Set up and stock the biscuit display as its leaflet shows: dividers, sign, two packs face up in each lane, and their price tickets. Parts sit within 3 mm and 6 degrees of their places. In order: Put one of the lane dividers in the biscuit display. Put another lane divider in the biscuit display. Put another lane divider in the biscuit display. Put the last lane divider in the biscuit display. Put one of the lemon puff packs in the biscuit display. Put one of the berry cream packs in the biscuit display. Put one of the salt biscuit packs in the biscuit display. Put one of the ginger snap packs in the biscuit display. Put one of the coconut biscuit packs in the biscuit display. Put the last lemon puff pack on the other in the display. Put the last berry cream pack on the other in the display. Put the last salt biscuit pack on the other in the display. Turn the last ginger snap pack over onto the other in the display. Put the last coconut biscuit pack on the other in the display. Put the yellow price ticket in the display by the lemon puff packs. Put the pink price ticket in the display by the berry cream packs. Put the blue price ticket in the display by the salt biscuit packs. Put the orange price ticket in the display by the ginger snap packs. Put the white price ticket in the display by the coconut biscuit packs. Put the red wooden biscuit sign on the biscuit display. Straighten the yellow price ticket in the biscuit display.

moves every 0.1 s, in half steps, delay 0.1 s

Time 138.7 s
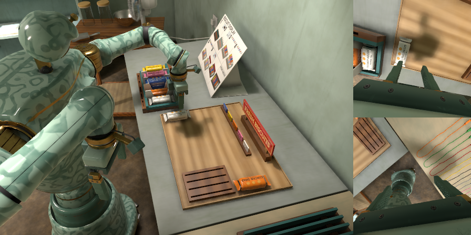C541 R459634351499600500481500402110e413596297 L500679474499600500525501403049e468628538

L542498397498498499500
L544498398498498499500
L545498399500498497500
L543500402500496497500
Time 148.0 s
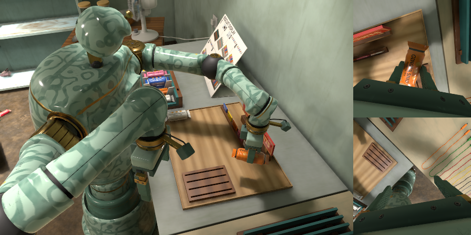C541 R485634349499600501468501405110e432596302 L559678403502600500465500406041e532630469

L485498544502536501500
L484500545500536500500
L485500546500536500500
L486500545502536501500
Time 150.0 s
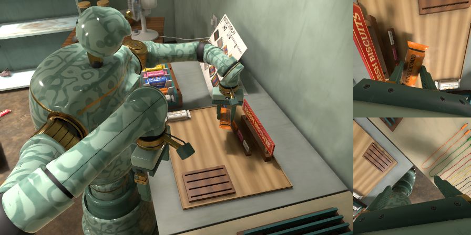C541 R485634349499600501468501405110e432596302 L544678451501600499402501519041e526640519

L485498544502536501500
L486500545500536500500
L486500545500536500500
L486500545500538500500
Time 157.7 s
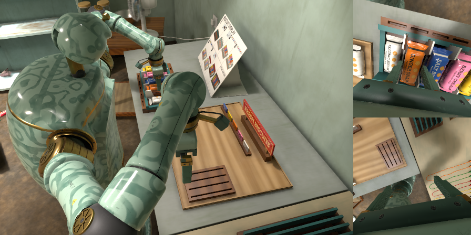C541 R502634361499600500507500400110e472596297 L473690528500600500481500598049e410610553

L533462435499500502500
L546488415
L551510406
L550522403499498502500e616652489
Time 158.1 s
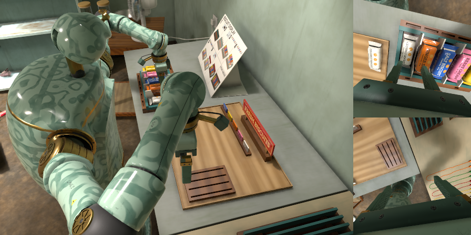C541 R502634361499600500507500400110e472596297 L480682516500600500481500598049e419620555

L552522404e618620469
L551524406
L542530417
L532534441
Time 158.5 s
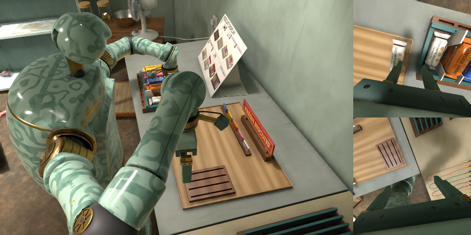C541 R502634361499600500507500400110e472596297 L491687496499600500480500598049e445647549

L519534464
L505520484
L501506496
hold
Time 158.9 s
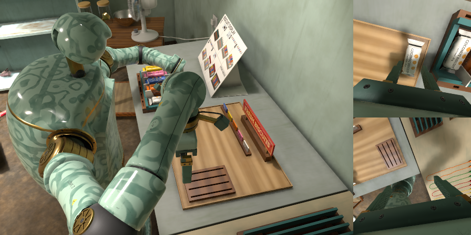C541 R502634361499600500507500400110e472596297 L496694487500600500480500598049e454654543

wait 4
L499498502
hold
hold
hold
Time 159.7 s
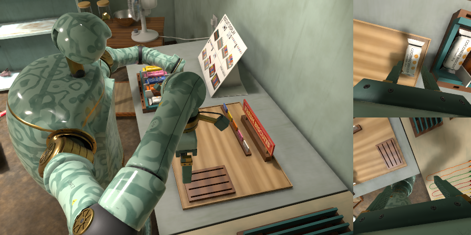C541 R502634361499600500507500400110e472596297 L496694487500600500480500598049e453654543

L497516498500500500507
L495532496
L497536498
L498534499
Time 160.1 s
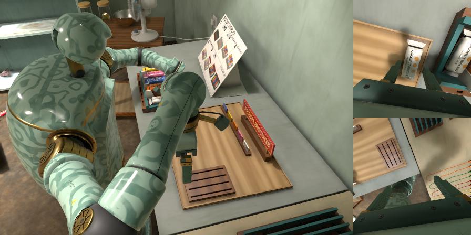C541 R502634361499600500507500400110e472596297 L496698486500600500480500598056e452656542

L500528500
L498518499
L498508499
L500502500
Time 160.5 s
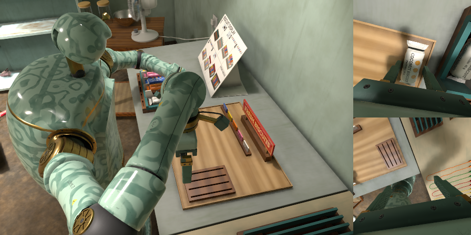C541 R502634361499600500507500400110e472596297 L496703486500600500480500598056e450660541

hold
hold
L498498499500500500483
hold
L499500502
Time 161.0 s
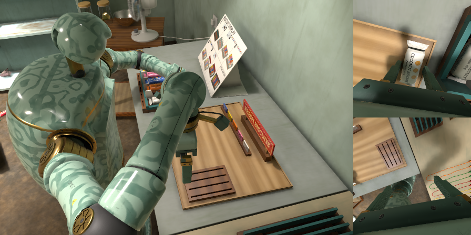C541 R502634361499600500507500400110e472596297 L496703486500600500480500598048e450660541

hold
hold
hold
L500476500
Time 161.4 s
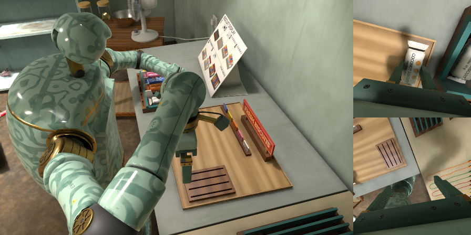C541 R502634361499600500507500400110e472596297 L496703486500600500480500598041e450660541

L499448502
L495422504
L490410510
L477418530
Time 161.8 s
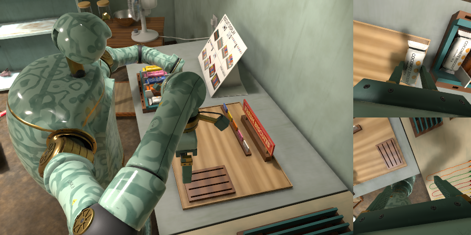C541 R502634361499600500507500400110e472596297 L495691487500600500480500598041e453653543

L463434552e450446537
L450458567
L444482575
L445496576500502500500
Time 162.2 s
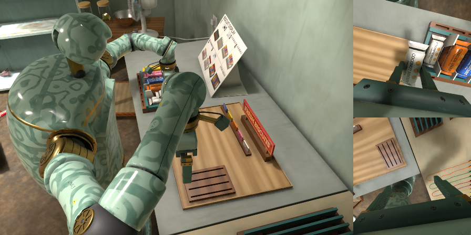C541 R502634361499600500507500400110e472596297 L487679499500600500480500598041e443641551

L450504570
L462508554
L475512536
L487508518
